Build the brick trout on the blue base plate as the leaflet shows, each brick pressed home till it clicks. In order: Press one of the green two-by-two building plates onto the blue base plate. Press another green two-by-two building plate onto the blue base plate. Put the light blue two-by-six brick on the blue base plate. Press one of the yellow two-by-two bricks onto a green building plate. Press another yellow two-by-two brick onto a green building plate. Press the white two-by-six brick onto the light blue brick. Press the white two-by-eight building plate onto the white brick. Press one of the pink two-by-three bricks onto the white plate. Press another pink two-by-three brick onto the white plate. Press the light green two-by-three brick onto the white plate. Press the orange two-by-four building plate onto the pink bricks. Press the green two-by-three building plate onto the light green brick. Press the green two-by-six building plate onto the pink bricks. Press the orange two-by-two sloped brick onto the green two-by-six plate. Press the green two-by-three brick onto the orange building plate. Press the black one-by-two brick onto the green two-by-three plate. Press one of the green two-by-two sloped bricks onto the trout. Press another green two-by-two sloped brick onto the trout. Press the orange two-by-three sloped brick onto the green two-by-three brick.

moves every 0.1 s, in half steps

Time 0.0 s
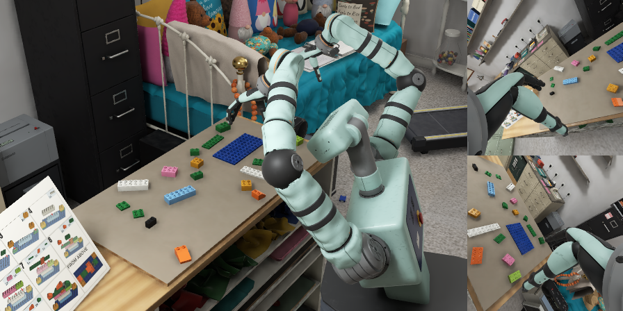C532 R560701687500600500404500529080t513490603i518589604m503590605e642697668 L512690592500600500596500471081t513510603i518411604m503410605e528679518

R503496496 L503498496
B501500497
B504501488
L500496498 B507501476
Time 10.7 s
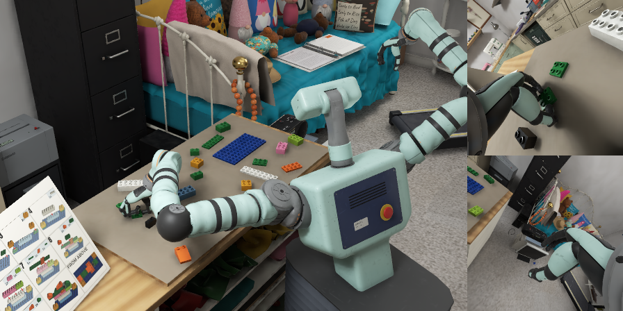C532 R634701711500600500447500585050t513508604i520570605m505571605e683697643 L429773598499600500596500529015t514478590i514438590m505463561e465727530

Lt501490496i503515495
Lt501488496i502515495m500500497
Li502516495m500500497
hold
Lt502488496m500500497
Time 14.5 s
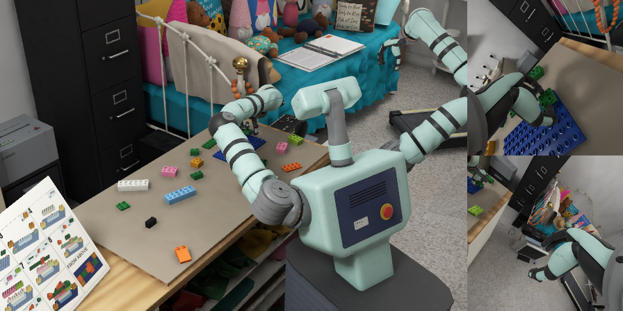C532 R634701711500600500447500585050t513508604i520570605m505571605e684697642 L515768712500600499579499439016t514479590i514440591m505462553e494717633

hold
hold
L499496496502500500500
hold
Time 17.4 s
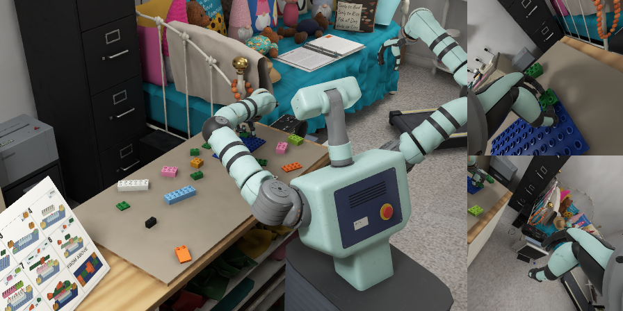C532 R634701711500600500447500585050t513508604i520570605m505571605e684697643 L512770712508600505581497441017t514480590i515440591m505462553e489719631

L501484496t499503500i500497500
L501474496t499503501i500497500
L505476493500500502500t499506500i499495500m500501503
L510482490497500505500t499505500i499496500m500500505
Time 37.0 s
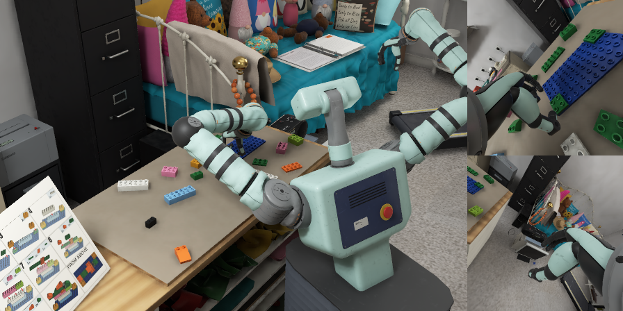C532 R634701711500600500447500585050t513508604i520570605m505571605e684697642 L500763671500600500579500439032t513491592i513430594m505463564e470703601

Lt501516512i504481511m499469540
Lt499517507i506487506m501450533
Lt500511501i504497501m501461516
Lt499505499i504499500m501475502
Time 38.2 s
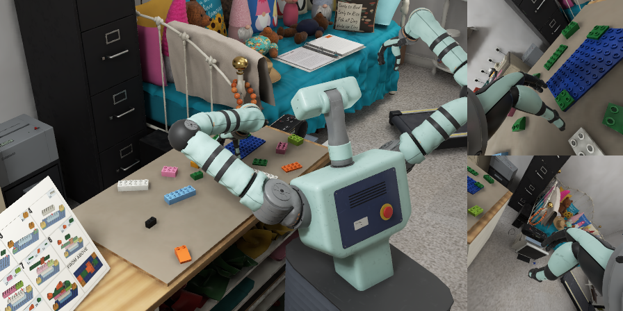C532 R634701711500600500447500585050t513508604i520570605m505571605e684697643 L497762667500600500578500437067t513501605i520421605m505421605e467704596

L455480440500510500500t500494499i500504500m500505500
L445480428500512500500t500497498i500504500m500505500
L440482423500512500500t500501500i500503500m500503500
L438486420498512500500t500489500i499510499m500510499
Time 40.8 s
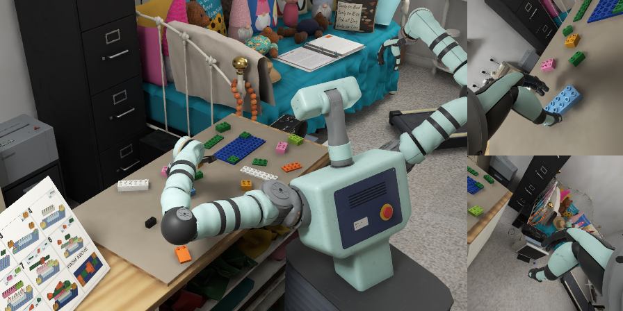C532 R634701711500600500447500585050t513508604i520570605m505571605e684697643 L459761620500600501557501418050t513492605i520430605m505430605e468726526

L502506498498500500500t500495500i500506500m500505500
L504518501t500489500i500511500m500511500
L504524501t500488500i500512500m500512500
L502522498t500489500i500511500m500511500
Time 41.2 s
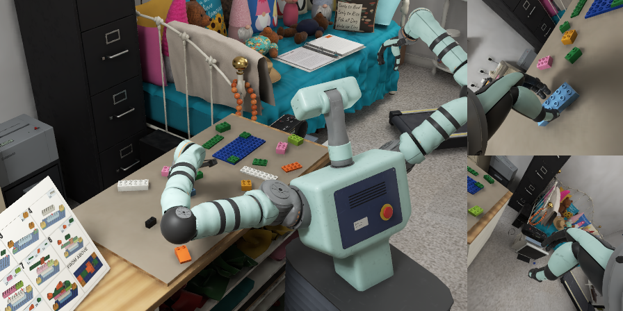C532 R634701711500600500447500585050t513508604i520570605m505571605e684697643 L459765620500600500557500418029t513482605i520440605m505440605e468726526

L503514496t500498499i500501500m500501500
L502508498t500495498i500502499m500501499
L500508498t501493498i500503499m500502499
Lt501491499i500506499m500505499
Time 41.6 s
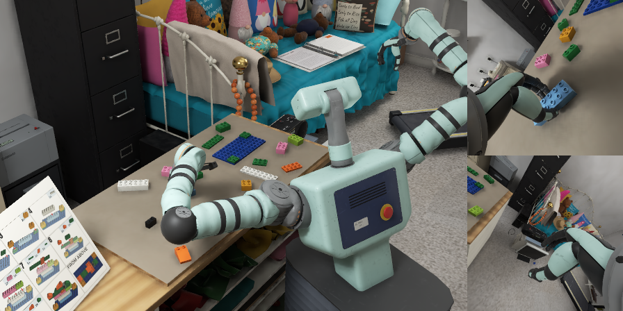C532 R634701711500600500447500585050t513508604i520570605m505571605e684697643 L459767620500600500557500418028t513481604i520441605m505441605e468726526

hold
Lt501490498i499506499m500505499
Lt501489498i499507499m500506499
Lt501488497m500506498
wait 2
L502482498
L505468503
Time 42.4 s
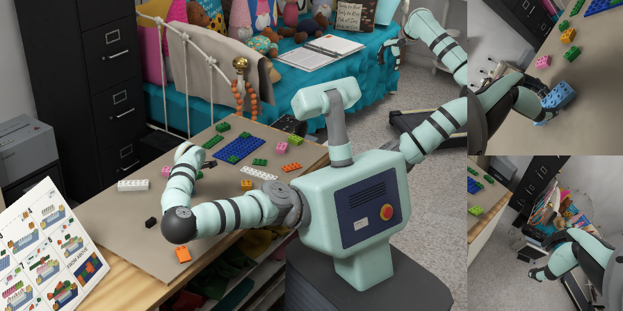C532 R634701711500600500447500585050t513508604i520570605m505571605e684697643 L459765620500600500557500418027t513481604i520441606m505441605e468726526

L518462524500498500500
L531462547500494500500
L544466566500492500500
L554468578500490500500
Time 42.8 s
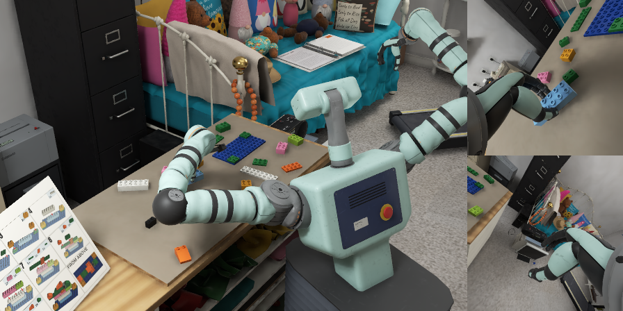C532 R634701711500600500447500585050t513508604i520570605m505571605e684697643 L465758630500600500560499420027t513481604i520441606m505441605e462720538

L559474585500488500500
L559482585502488502500e485456626
L559488585502490500500
L559492585502490500500
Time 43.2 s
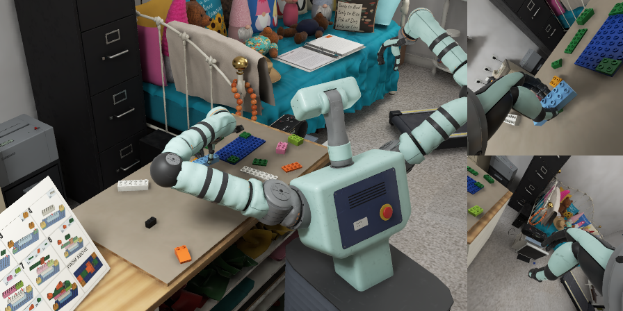C532 R634701711500600500447500585050t513508604i520570605m505571605e683697643 L480754652500600499567499426027t513481604i520441606m505441605e458711565

L561498585502488500500
L559504585502488500500
L559508585502490500500
L559510583502490500500
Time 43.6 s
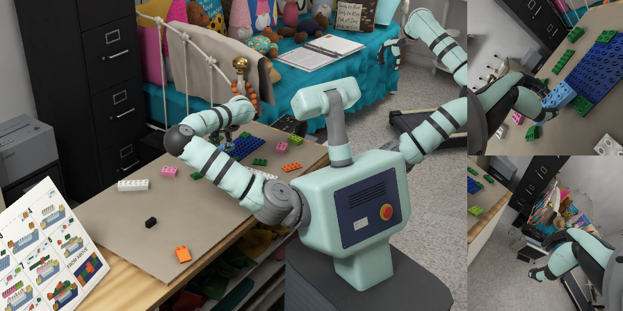C532 R634701711500600500447500585050t513508604i520570605m505571605e683697643 L493756671500600499574499432027t513481604i520441606m505441605e465705592

L557512583502488498500
L555514582502490498500
L547516571502492500500
L536516554502492500500
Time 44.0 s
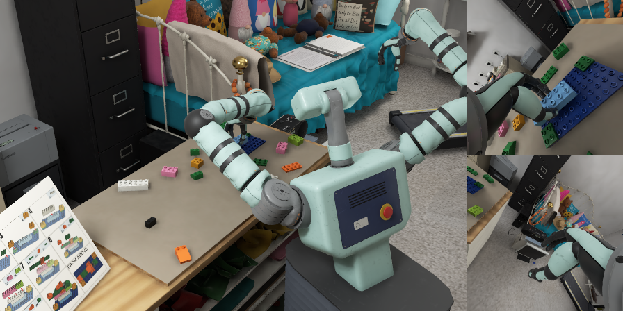C532 R634701711500600500447500585050t513508604i520570605m505571605e683697642 L504759687500600498578499438027t513481604i520441606m505441605e478704613

L522518533
L509518514
L501510504
hold
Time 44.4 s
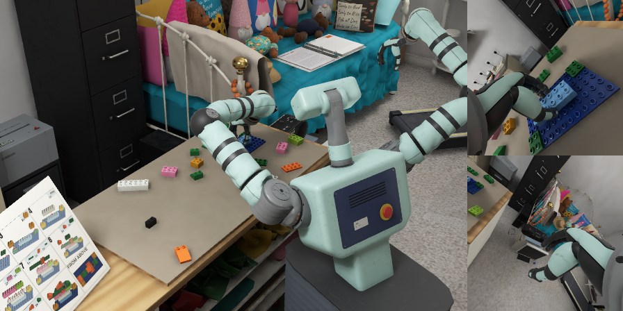C532 R634701711500600500447500585050t513508604i520570605m505571605e683697642 L507763692500600499580500440027t513481604i520441606m505441605e481706619

hold
hold
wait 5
L499496496t502488498i499507498
hold
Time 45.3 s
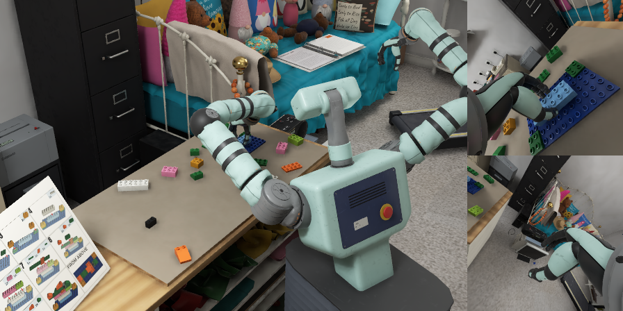C532 R634701711500600500447500585050t513508604i520570605m505571605e683697642 L507763692500600499580500439027t513481604i520441605m505441605e481706618

hold
hold
hold
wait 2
L498500498501500496500
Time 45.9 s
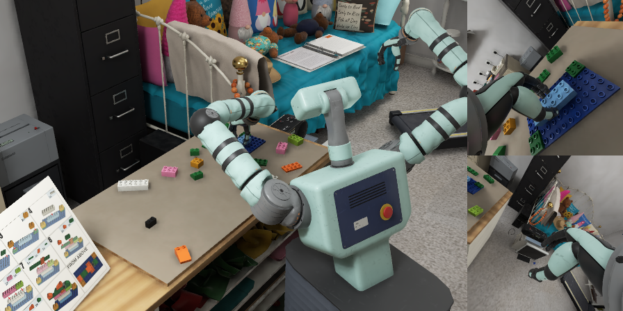C532 R634701711500600500447500585050t513508604i520570605m505571605e683697642 L507763692500600499580500439027t514481605i520442605m505442605e481706618

L498502500501502494500
L496504499501502496500
L496504499500500498500
L496502497
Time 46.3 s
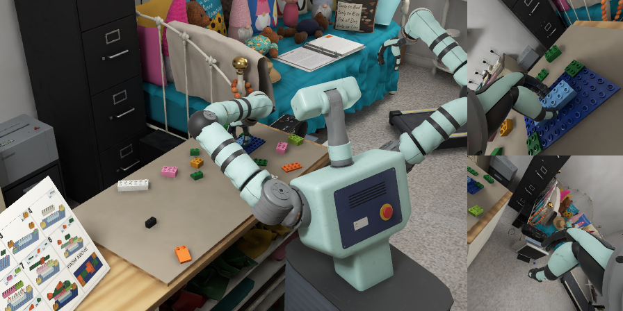C532 R634701711500600500447500585050t513508604i520570605m505571605e683697642 L507764692503600500579497439027t514481605i520442605m505442605e480707618

L496502497
hold
L498500498
hold
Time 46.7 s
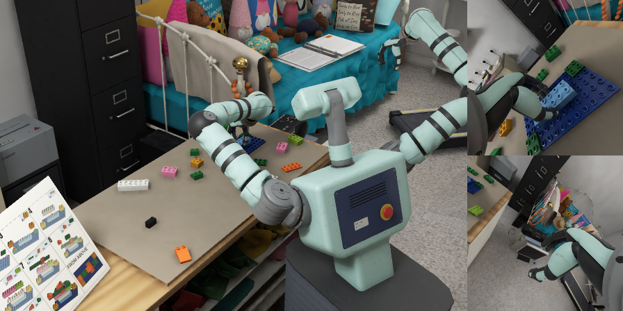C532 R634701711500600500447500585050t513508604i520570605m505571605e683697643 L507764693503600500579497439027t514482605i520442605m505442604e479708618

hold
Lt500486497
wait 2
L499498496t500493499i500503500m500502500
L499496496t501500500i500501500m500501500
Lt500501500i500499500m500499500
L500494498t500502500i500499500m500498500
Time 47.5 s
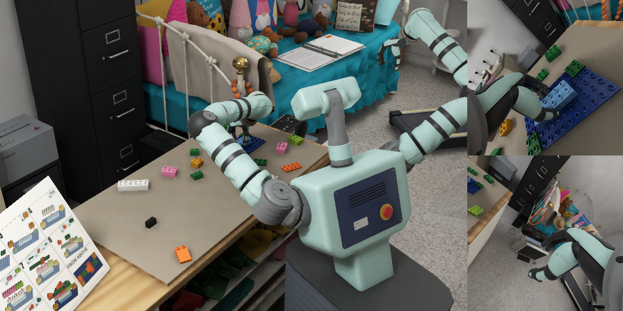C532 R634701711500600500447500585050t513508604i520570605m505571605e683697643 L506764692503600500579497439029t514483605i520441605m506441605e480707618

L501482496t500502500i500498500m500497500
L501472496t500502500i500497500m500497500
L509474496t500507500i500491500m500492500
L521482496500500502500t499508500i500490500m500491500
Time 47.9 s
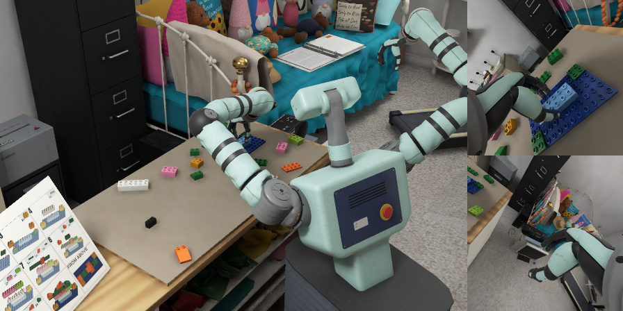C532 R634701711500600500447500585050t513508604i520570605m505571605e683697642 L508760692503600500579498439040t514487605i520435606m506435605e481705617

L541492498501500504500
L554502496501500504500
L537508497
L511514496
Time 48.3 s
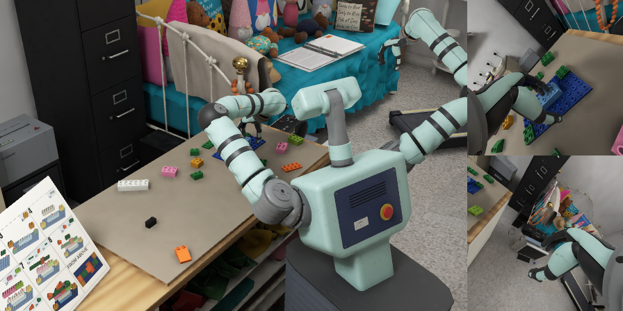C532 R634701711500600500447500585050t513508604i520570605m505571605e683697642 L516761692500600500579500439050t513492605i520430605m506430605e487703621

L499520496
L498522498
L498528498
L498528498m499499502
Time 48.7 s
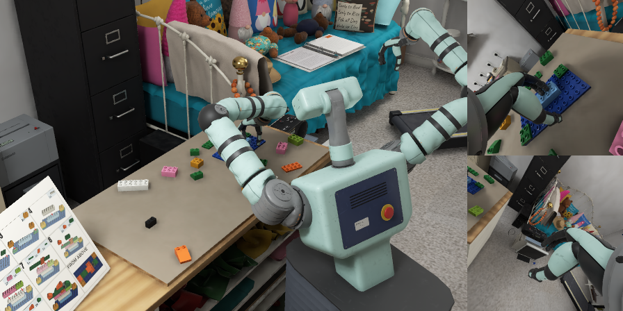C532 R635700710500600500447500585050t513508604i520570605m505571605e683697643 L517763692499600502579502439050t513492605i520429605m506430604e487704622

L496530497
L496526497
L496508497
L495490497m500499503
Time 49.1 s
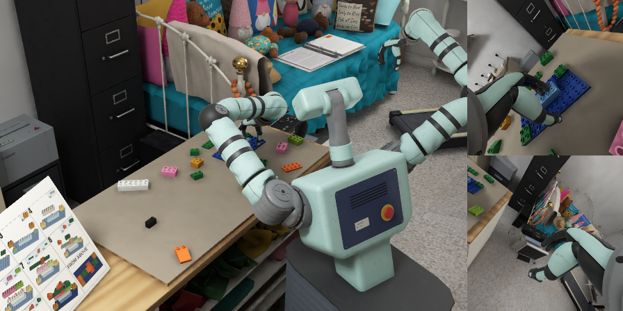C532 R634701711500600500447500585050t513508604i520570605m505571605e683697643 L516763692498600501579502439050t513493605i520430605m505430604e487704622

L492480490
L487478475
L473482452
L463492440m500500499
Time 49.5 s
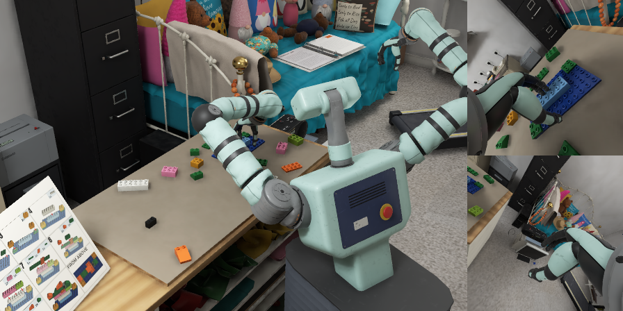C532 R634701711500600500447500585050t513508604i520570605m505571605e683697642 L512760686500600501579500439051t513493605i520430605m505429607e483702616

L472506458m500501499
L489516486
L498522498
L500526498
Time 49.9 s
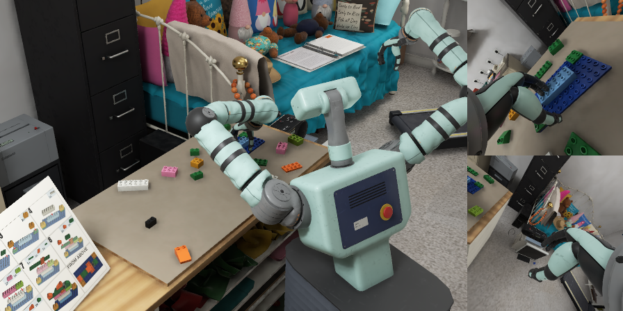C532 R634701711500600500447500585050t513508604i520570605m505571605e683697643 L509762682500600501579500439050t513493605i520429605m505430605e479702613

L501530496
L500532498
L498532500
hold
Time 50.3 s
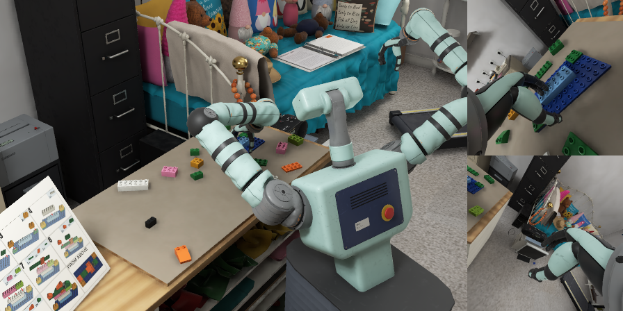C532 R634701710500600500447500585050t513508604i520570605m505571605e683697643 L509763682498600503579504439052t513493605i520428605m505429604e479703613

Li500502501
Li500502501m501500502
hold
hold
L500502498i500502501
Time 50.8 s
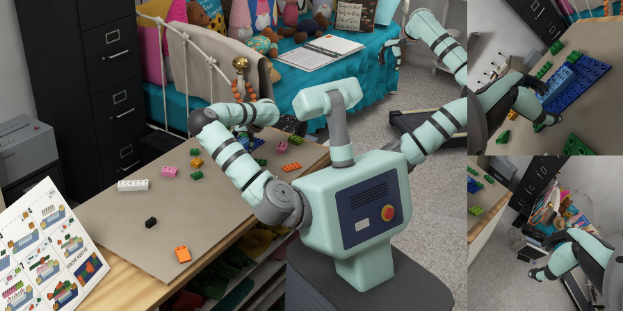C532 R634701711500600500447500585050t513508604i520570605m505571605e683697643 L509763682497600503579504439051t513493605i520429605m505429604e479703614

L498478498m501499503
L498460498m501500502
L497452493i501500500m500501500
L473464480500498500500i500499500m500501499
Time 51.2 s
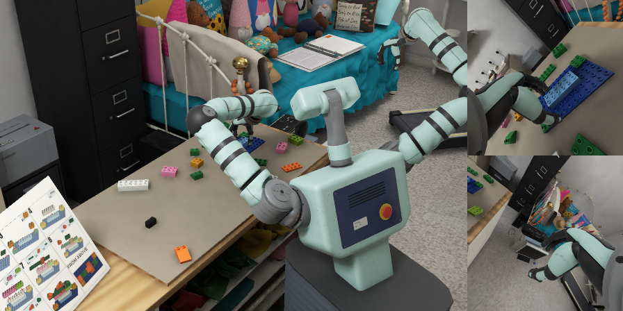C532 R634701711500600500447500585050t513508604i520570605m505571605e683697643 L508756682500600500579500439050t513493605i520430606m506430606e479700611

L445480471500496500500
L420496464500496500500
L404506461500494500500
L402512458498494500500
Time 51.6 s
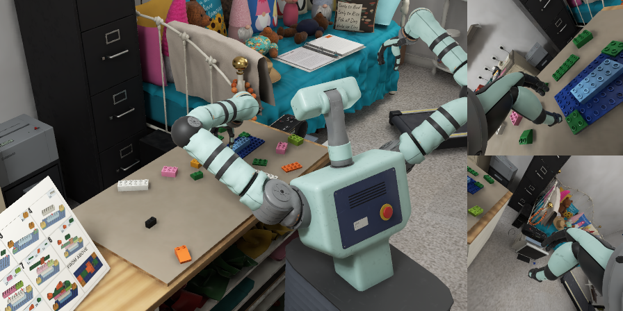C532 R634701711500600500447500585050t513508604i520570605m505571605e683697643 L492756675500600501581500442050t513493605i520430606m506430606e470702599

L407514457498494500500
L420514462
L434514471500496500500
L453512480
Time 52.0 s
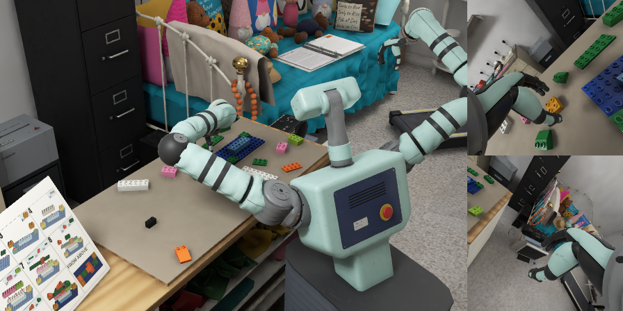C532 R634700711500600500447500585050t513508604i520570605m505571605e683697642 L473759667501600500583499445050t513493605i520430606m506430606e462708586

L470510486500498502500
L485504491
hold
hold
hold
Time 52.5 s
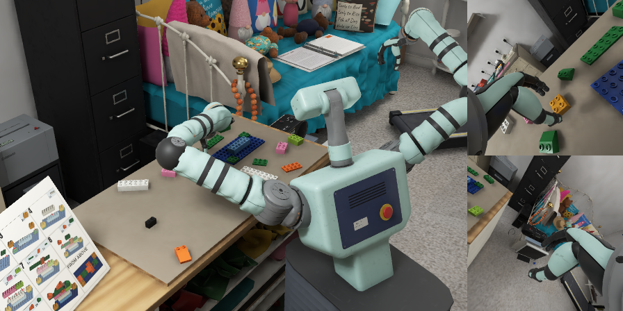C532 R634701711500600500447500585050t513508604i520570605m505571605e683697643 L470760666500600500584500445050t513493605i520430606m506430606e460709583

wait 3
L500498498
hold
hold
L502500498
hold
L500498498
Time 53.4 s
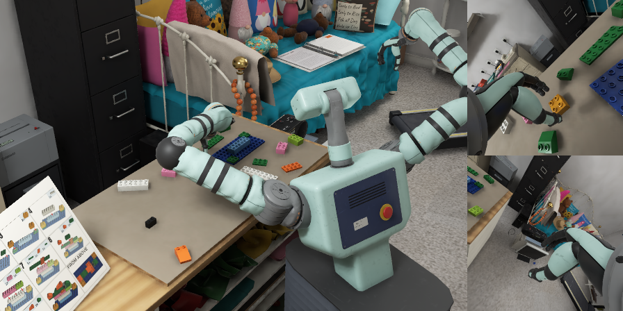C532 R634701711500600500447500585050t513508604i520570605m505571605e683697643 L470761666500600500584500445050t513493605i520430606m506430606e460710584

hold
L500498498t500498500i500501500m500504500
L500506500500498500500t500493500i500507500m500509500
L500516500500496500500t500489500i500510500m500513500
L500522498t500489499i500511499m500512499
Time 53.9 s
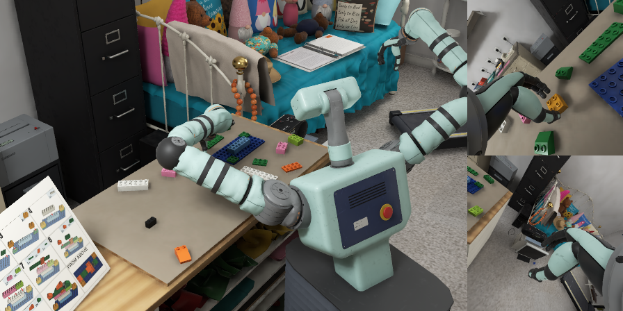C532 R634701711500600500447500585050t513508604i520570605m505571605e683697643 L470764666500600500585500447035t513485605i520437606m506440606e460710585

L502522498t500489499m500507499
L502516498t500496500i500506500m500504500
L503512496t500502500i500502500m499500500
Lt500498500m500502500
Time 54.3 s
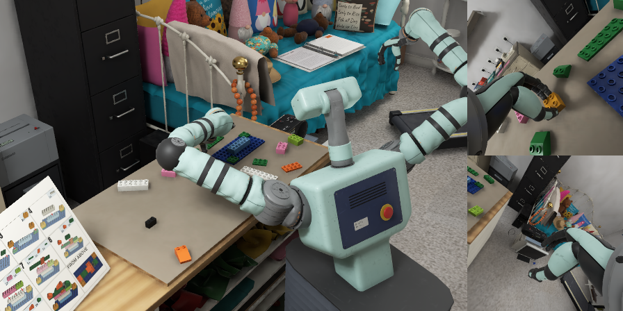C532 R634701711500600500447500585050t513508604i520570605m505571605e683697643 L470766666499600501585501447027t513481604i520442606m505443605e460711585

L500512498t500495499i500502499m500504499
Lm500503500
Lt501494499
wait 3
L503492496
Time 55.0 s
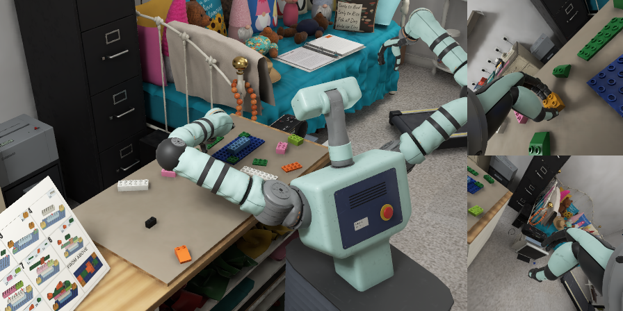C532 R634701711500600500447500585050t513508604i520570605m505571605e683697643 L470766667499600501585501447027t513481604i520442605m505443604e460711585

L511476498
L534468503500502498500t500495499i499504500m500504500
L562466508500504498500t500496499i499503499m500504499
L587472511500506500500t500495499i500504499m500504499
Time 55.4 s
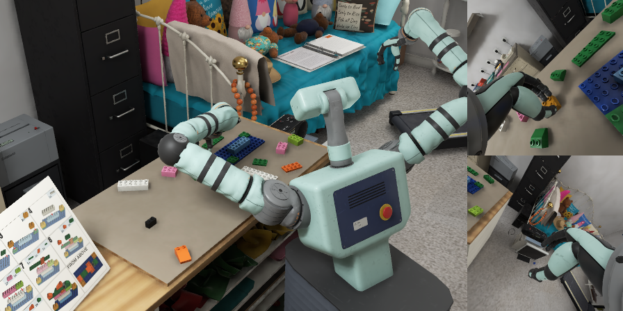C532 R634701711500600500447500585050t513508604i520570605m505571605e683697642 L478761668500600500584500445017t513476603i519445605m505447604e462708588

L599482514500508500500t500503501i501499501m500499501
L591492514500508500500t500499500i500500501m500500501
L555498509t499502501i500499501m500497501
L518498502
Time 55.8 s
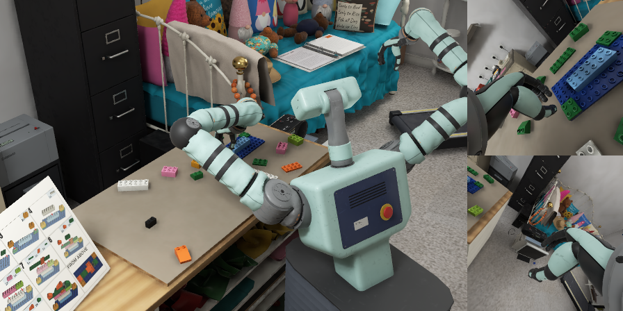C532 R634701711500600500447500585050t513508604i520570605m505571605e683697643 L495759671499600500581501441016t513475604i520445605m505447605e469702598

hold
hold
L489496496t500506500i500494500m500494500
L475496493500498500500t500512500i500488500m500488500
